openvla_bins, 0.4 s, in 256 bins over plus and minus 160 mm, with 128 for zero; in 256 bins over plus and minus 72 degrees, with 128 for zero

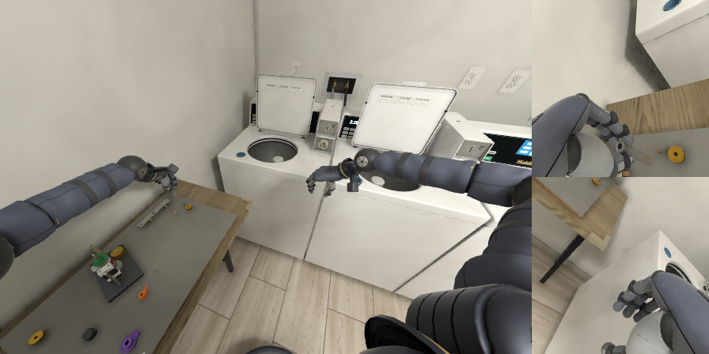R 209 59 697, 3 67 74, -90 -31 32, 39, tips 15 19 125, 21 74 126, 4 74 125, -12 74 122, -28 76 110. L -384 47 723, -1 74 67, 10 67 -74, 4, tips 15 -38 124, 24 -55 126, 6 -58 125, -10 -41 57, -22 -41 52. Base. Camera 1510, 0 -76 -65

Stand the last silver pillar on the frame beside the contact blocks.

128 128 128 128 128 128 105 128 128 128 128 128 128 128 128 128 128 128 128 128 128 128 111 162 67 128 151 148 0 128 128 128 128 128 128 128 128 128 127 127 127 128 128 128 128 128 128
